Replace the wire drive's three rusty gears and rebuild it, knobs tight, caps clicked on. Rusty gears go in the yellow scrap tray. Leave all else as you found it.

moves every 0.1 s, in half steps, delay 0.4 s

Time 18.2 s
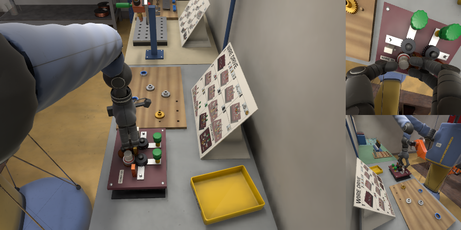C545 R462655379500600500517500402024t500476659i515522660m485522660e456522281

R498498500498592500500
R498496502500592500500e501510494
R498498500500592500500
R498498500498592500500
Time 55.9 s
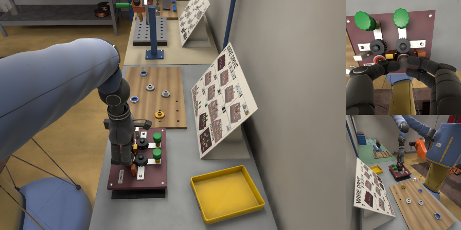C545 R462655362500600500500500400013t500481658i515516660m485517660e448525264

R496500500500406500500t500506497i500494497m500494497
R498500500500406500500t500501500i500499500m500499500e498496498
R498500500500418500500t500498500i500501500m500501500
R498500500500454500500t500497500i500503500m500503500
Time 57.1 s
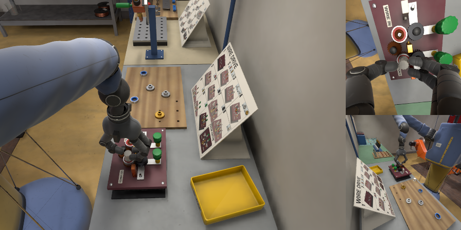C545 R462655362500600500598500481023t500476658i515521660m485521660e448521266

R498498502500592500500
R498498504498592500500
R498496502498592500500e504510496
R498498502500592498500
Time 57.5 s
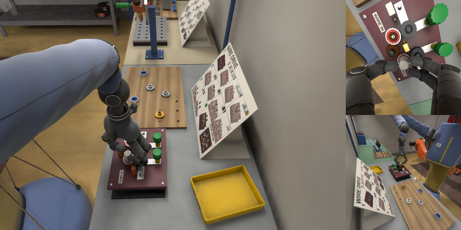C545 R462655362499600500587501450024t500476658i515522660m485522660e448525264

R498498502500592498500e499510492
R498498502500592500500
R500496502500592500500e499508494
R500496500500592500500
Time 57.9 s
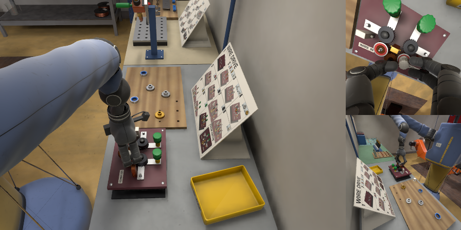C545 R462655362499600500533500406024t500476658i515522660m485522660e449528263

R498496500498592500500
R496498500498592500500e501510494
R498498502500592500500
R498498500500592500500e499510492
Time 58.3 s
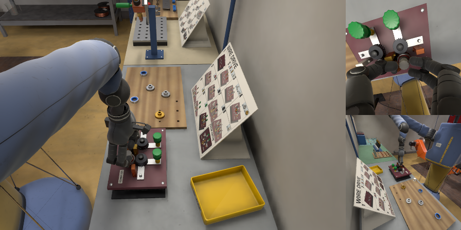C545 R463655362500600501464501407024t500476658i515522660m485522660e450530262

R498498500500592500500
R498498500500590500500e499508494
R498498500498592500500e498494500
R498496500498592500500e498494502
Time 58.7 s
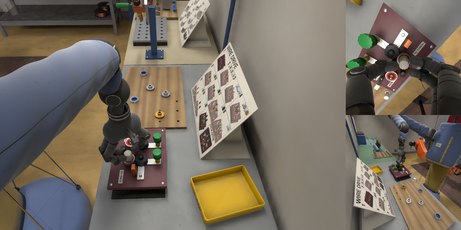C545 R463655362500600501412500453024t500476658i515522660m485522660e450531261

R496496502500592500500e498502496
R496496500500592500500
R496498500500592500500e499512494
R496498500500592500500
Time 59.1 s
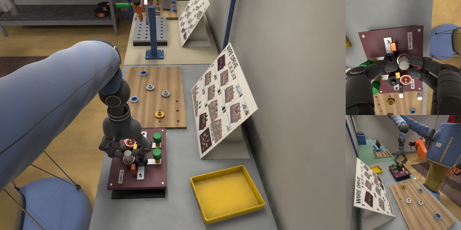C545 R463655362500600500402500522024t500476658i515522660m485522660e450531261

R496498502500592500500e502512496
R496498502498592500500
R498496502498592500500e502508496
R498496500500592500500
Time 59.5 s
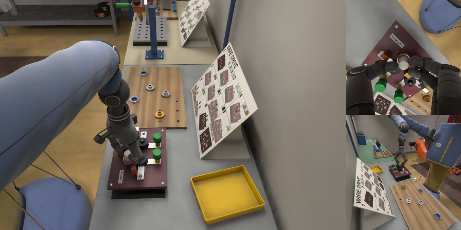C545 R462655362500600500440500580024t500476658i515522660m485522660e450532261

R496496500500592500500e499510494
R496498502500592500500
R496498502500592500500t500503500i500498500m500498500e500508498
R496498502500592500500t500505500i500495500m500495500
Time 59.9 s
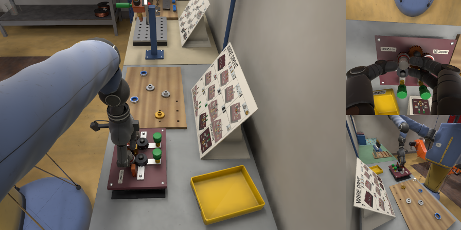C545 R462655362500600500507500600024t500476658i515522660m485522660e450533261

R496496502500590500500e499510494
R496498502500570500500t500504500i500495500m500495500
R498498502500534500500t500499500i500500499m500500499
Rt500500499i500499499m500499499
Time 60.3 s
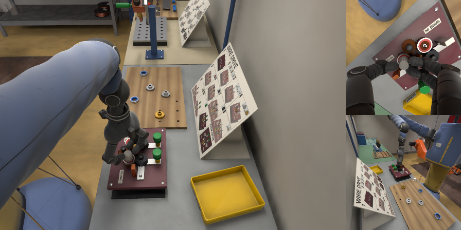C545 R462655362500600500571500571021t500478658i515521660m485521660e451534261

hold
Rt500502499i500498499m500497499
R498496500500478498500i500498500
R498496500500440498500t500503499e496496498
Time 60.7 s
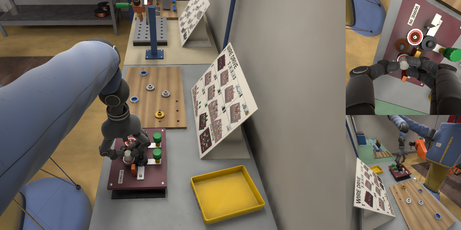C545 R462655362500600500593500536015t500480658i515517659m485518660e451535260

R498498500500416500500i500497499m500497499
R498498502500408500500t500504499e498498498
R498498502500408500500i500496499m500496499
R498498502500408500500t500505498i500496498e498498498
R498500502500408500500t500506498i500495498m500495498
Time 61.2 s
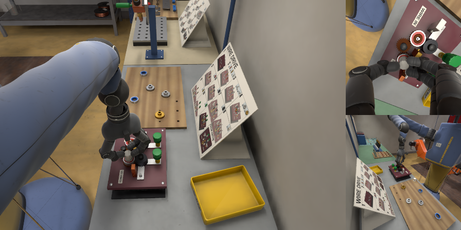C545 R462655362500600500583500555013t500481657i515516659m485517659e451535260

R498500502500408500500e498496498
R498500502500406500500
R498500502500406500500t500507497i500494497m500494497
R498500502500408500500e500502496
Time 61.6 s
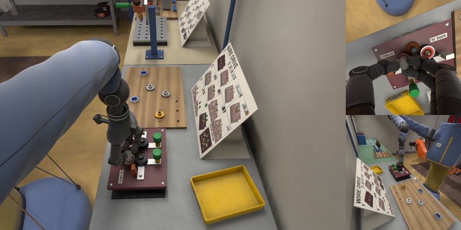C545 R462655361500600500527500596013t500481658i515516660m485517660e450533261

R498500502500408498500t500508496i500493496m500493497
R498500502500408498500e498496498
R498500502500408500500
R498500502500408500500t500510496i500492496m500492496e498498496
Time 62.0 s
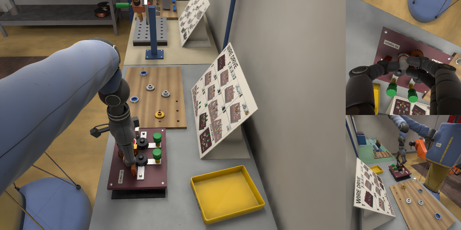C545 R462655361500600500457500590013t500481658i515516660m485517660e450532261

R498500502500408500500
R498500502500408500500e498498498
R496500502500408500500
R496500502500408500500e498498498
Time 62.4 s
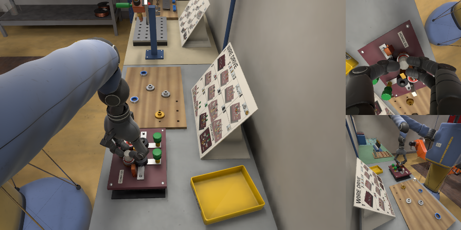C545 R463654362500600500409501541013t500481658i515516660m485517660e450531262

R496500502500408500500t500510495i500491495m500491496
R496500502500408500500e498498498
R496500502500408500500
R496500502500408500500e500498500
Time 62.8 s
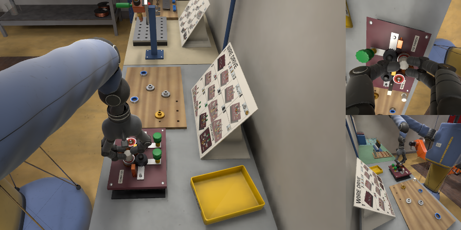C545 R463654362500600500404500472013t500481658i515516660m485517660e449529262

R496500502500408500500
R496500502500406500500e498496500
R496500502500408500500
R496500500500408500500e498498498
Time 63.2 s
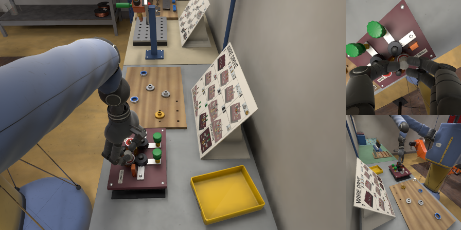C545 R463654362500600500446500416013t500481658i515516660m485517660e449528263

R496500500500408500500
R496500500500408500500e500500498
R496500500502408500500e496496498
R496500500502408500500t500505498i500496498m500496498
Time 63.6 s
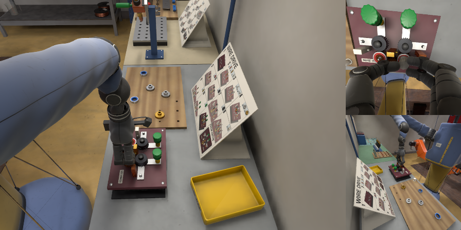C545 R462654362500600500514500401013t500481658i515516660m485517660e449526264

R496500500500408500500t500499500i500501500m500500501
R496500500500422500500t500498500i500502500m500502500e500500500
R496500500500458500500t500497500i500503500m500503500
Rt500496500i500504500m500505500
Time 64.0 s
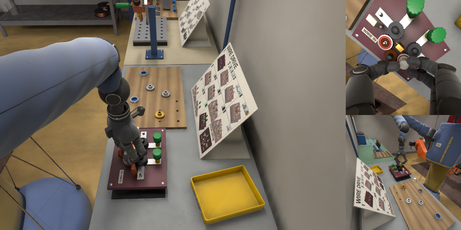C545 R462654362500600500575500434013t500481658i515516660m485517660e448524264

Rt500497500i500504500
Ri500503500m500503500
R498498502500514500500
R498498502500550500500i500501500
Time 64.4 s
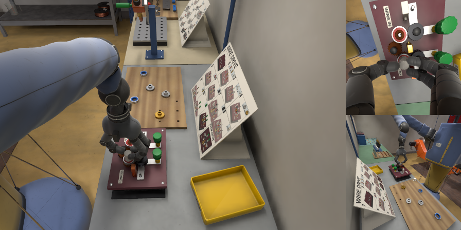C545 R462655362499600500598501482016t500479658i515518660m485518660e448523265

R498498502500582500500e499508494
R498498502500592500500
R498496502498592498500
R498496502498592500500e503514494
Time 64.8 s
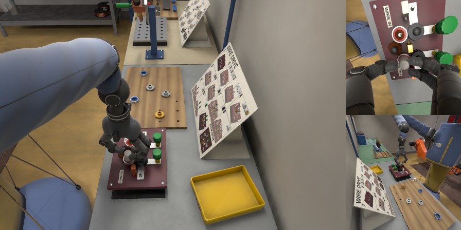C545 R462655362499600500598501478023t500476658i515522660m485522660e448523265

R498498504500592500500
R500498502500592500500e499510492
R500498500500592500500
R498496502500592498500e499508494
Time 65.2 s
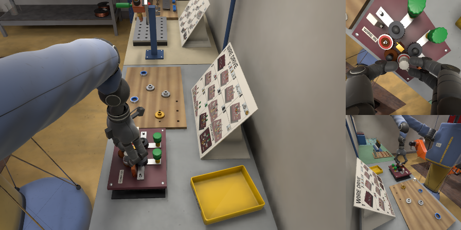C545 R462655362500600500563500423024t500476658i515522660m485523660e449525264

R498496502498592498500
R498496502498592500500
R498498500500592500500e501514490
R498500500500592500500
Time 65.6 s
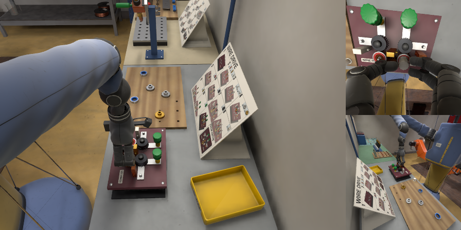C545 R462655362499600501497501400024t500476658i515522660m485523660e449527263

R498498500500592500500e499510492
R498498500500592500500
R498496500500592500500e499510494
R498498500498592500500
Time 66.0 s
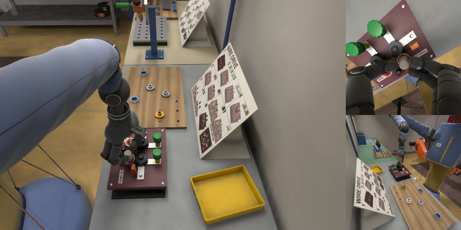C545 R463655362500600500433500426024t500476658i515522660m485523660e449528263

R498498500498592500500e501510494
R496498500500592500500
R496496500500592500500e499510492
R496496500500592500500
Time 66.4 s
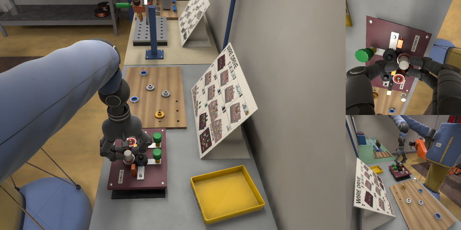C545 R463655362500600501401500488024t500476658i515522660m485523660e449530262

R496498502500592500500e500506496
R496498502498592500500
R496496502498592500500
R496498500500592500500e499514490
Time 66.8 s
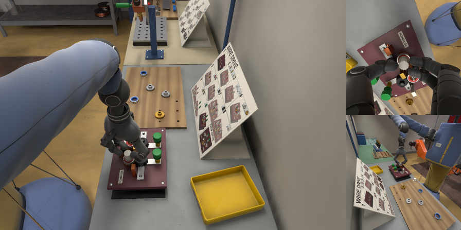C545 R463655361500600500417500556024t500476658i515522660m485523660e450531261

R498498500500592500500
R498496502500592500500e499508492
R496498502500592500500
R496498502500592500500e499508494
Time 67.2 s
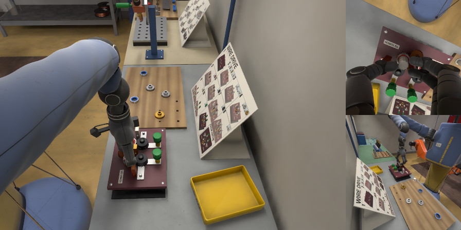C545 R462655362500600500473500596024t500476658i515522660m485523660e450532261

R496498502500592500500t500505501i500495500m500495500
R496496502498592500500
R496498502498584500500t500505500i500495500m500495500e501508494
R498498502500550500500t500499500i500500499m500499500
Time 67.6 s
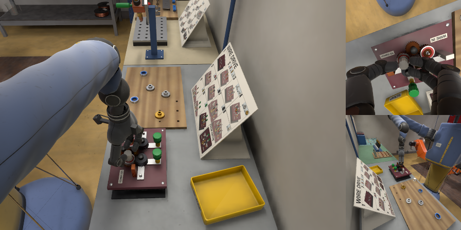C545 R462655362500600500543500590024t500476658i515522660m485523660e450534261

Rt500501498i500499499m500498498
hold
Rt500503499i500498500m500498499
R498496502500490498500t500503499i500498499m500497499
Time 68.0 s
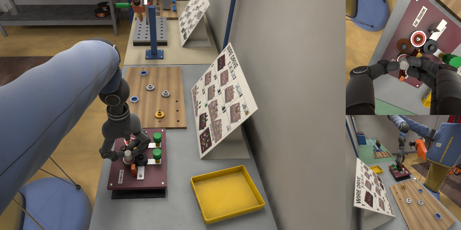C545 R462655362500600500590501543015t500480659i515518660m485518660e451535261

R498496502500456498500i500497499
R498496502500424500500t500504499m500496499e498498496
R498496500500410500500t500505498i500496499
R498498500500406500500m500496498e498498496
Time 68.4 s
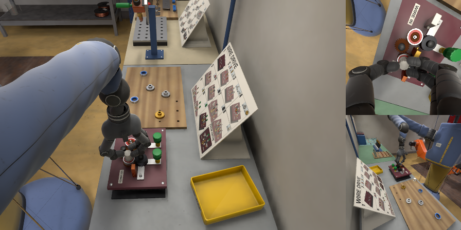C545 R462655362499600500593501537014t500480658i515517659m485517660e451535260

R498498502500406500500t500506497i500495498m500495497
R498498502500408500500e498498498
R498498502500408500500t500507497i500494497m500494497
R498498502500408500500e498498498
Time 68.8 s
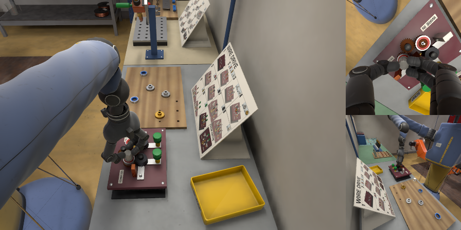C545 R462655362500600500565500576013t500481658i515516660m485517660e451534260

R498498502500408500500t500508497m500493497
R498498502500408500500e498496498
R498498502500408500500t500509496i500493496m500493496
R498498502500408498500e498498496
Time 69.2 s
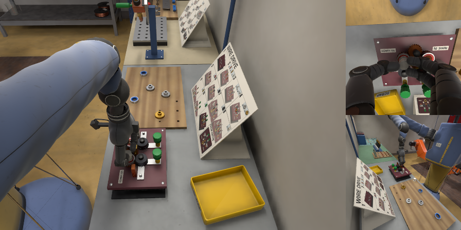C545 R462655361500600500499500600013t500481658i515516660m485517660e450533261

R498498502502408500500t500510495i500492496m500492496
R498500502500408500500e498498496
R498500504500408500500i500491495m500491495
R498498504500408500500e498496500
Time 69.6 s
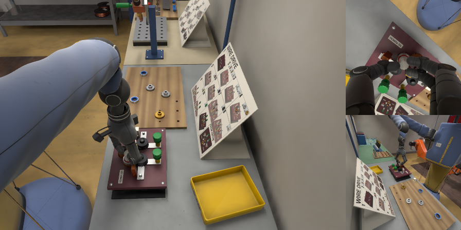C545 R463654361500600500434500575013t500481658i515516660m485517660e450531261

R496498504502408500500
R496500502500408498500e498498498
R496500502500408498500
R496500504500406500500e500498500
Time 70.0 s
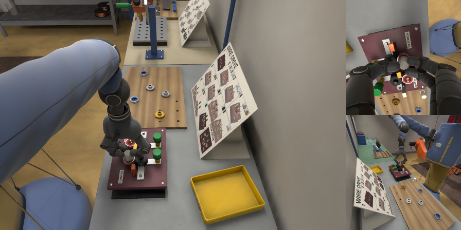C545 R463654362500600500401500514013t500481658i515516660m485517660e450530262

R496500502500408500500
R496500502500408500500e498496498
R496498502500408500500
R496500502500408500500e500498498
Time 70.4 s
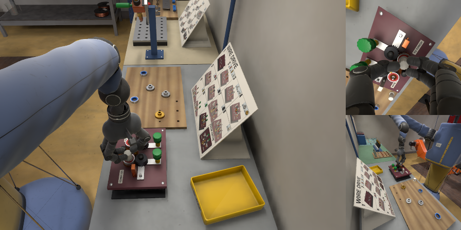C545 R463654362500600500416500446013t500481658i515516660m485517660e449529262

R496500502502408500500
R496500502502406500500e496494498
R496500500500408500500
R496500502500408500500
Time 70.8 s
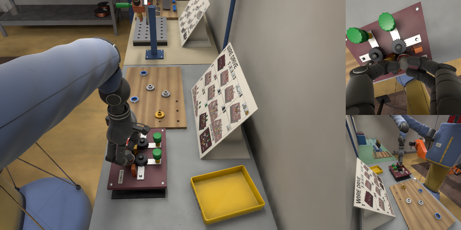C545 R463654362500600500471500404013t500481658i515516660m485517660e449527263

R496500502500408500500e500500498
R496500500500408500500t500507497i500493497m500494497
R496500500500408500500t500502499i500498499m500498499e498496498
R496500500502412500500t500499500i500501500m500501500
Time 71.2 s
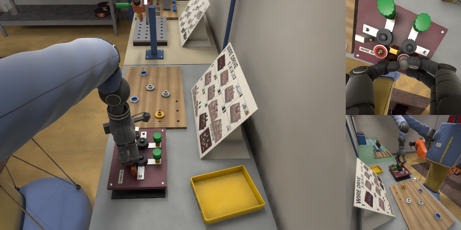C545 R462654362500600500541500409013t500481658i515516660m485517660e449525264

R496500500500442500500t500497500i500503500m500503500
R498500500500480500500t500496500i500504500m500504500
R498498502t500496500i500504500m500504500
Ri500503500m500503500
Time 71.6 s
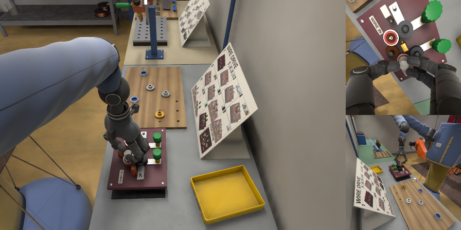C545 R462654362500600500590500457013t500481658i515516660m485517660e448523265

hold
hold
hold
R498496500
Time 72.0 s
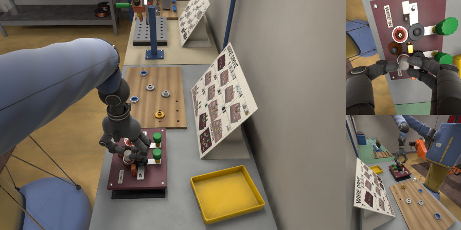C545 R462655362499600500598501482021t500477658i515520660m485521660e448523265

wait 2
R498498502500540500500e500504498
R498498502500578500500
R498498502500590500500e501512494
R498498502498592500500
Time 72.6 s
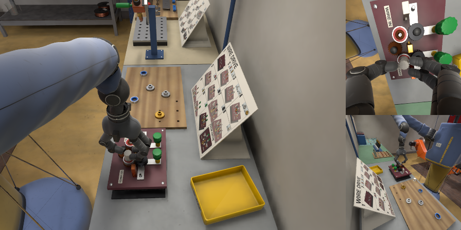C545 R462654362500600500598500482023t500476658i515522660m485522660e448523264

R498496502498594500500e501512494
R498498502500594500500
R498498502500592498500e501512490
R498498500500592500500
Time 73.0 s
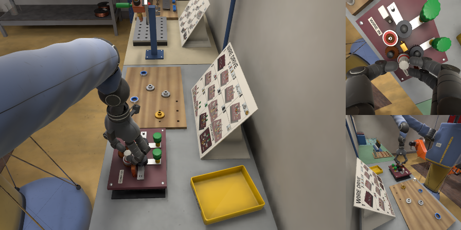C545 R462655362499600500579501439023t500476658i515522660m485522660e448524264

R498496502500592500500e499508494
R498498500498592500500
R498496502498592500500
R500498502500592500500e501514492
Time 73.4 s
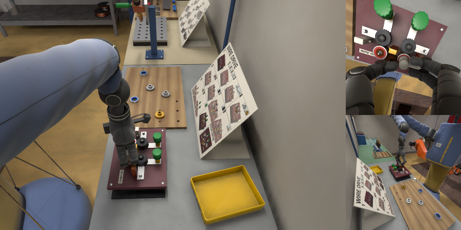C545 R462655362500600500520500402023t500476658i515522660m485522660e449526263

R500498500500592500500
R498498500500592500500e499508494
R496498500498592500500
R498496500498592500500
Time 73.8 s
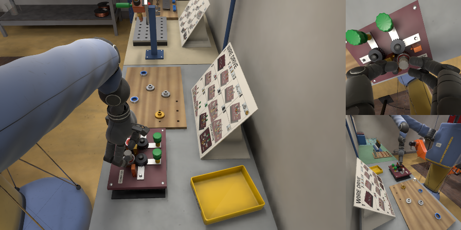C545 R462654362500600500451500413023t500476658i515522660m485522660e449528263

R498496500500592500500e497510492
R498498500500592500500
R496498500498592500500
R496498500498592500500e502510496
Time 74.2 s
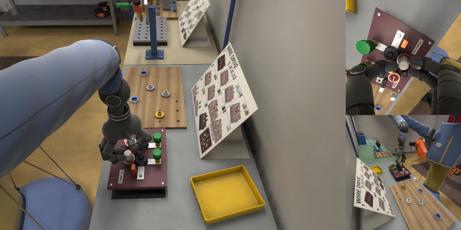C545 R463655362500600500406500466023t500476658i515522660m485522660e449529262

R498498502500592500500
R498496502500592500500e499508494
R496496500498592500500
R496498500498592500500e502508496
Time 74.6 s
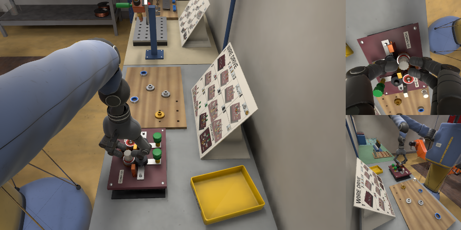C545 R463654361500600500407500536023t500476658i515522660m485522660e450531261

R496500500500592500500
R496496500500592498500e499510492
R496496502500592500500
R496496504500592500500e502510498
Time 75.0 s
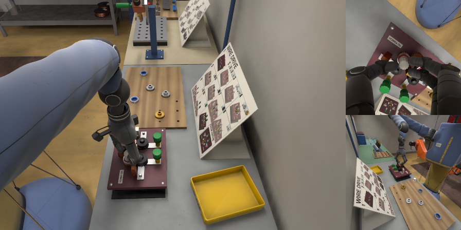C545 R463654361500600500453500588023t500476658i515522660m485522660e450532261

R496498502498592500500
R496498502500592500500t500506500i500495500m500494499e499508494
R496498502500592500500
R498496500500590500500i500495500e500512496
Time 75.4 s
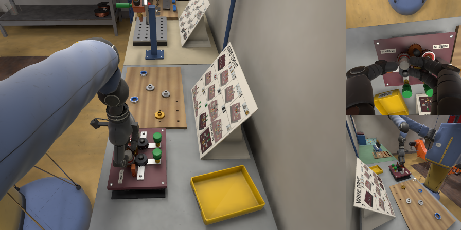C545 R462654361500600500521500598023t500476658i515522660m485522660e450533260

R498498502500560500500t500499500i500501500m500501500
R498498502500522500500t500501499i500499499m500499499
R498498502500504500500
Rt500502499i500498499m500498499
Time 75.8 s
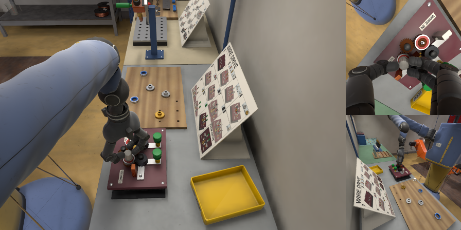C545 R462654362500600500580500560016t500480658i515519660m485518660e451534260

R498496502500496500500m500498500
R498498502500468500500t500502499
R498498500500430498500t500503499i500498499m500497499e498498498
R498498500500412498500t500504499i500497499
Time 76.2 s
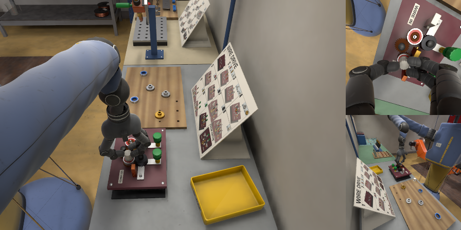C545 R462654362500600500593500536014t500481658i515517659m485517659e451535260

R498498502500408500500m500497499e498498498
R498498502500406500500i500496499m500496499
R498498502500406500500t500505498m500496498e498500496
R498498502500408500500e496496498
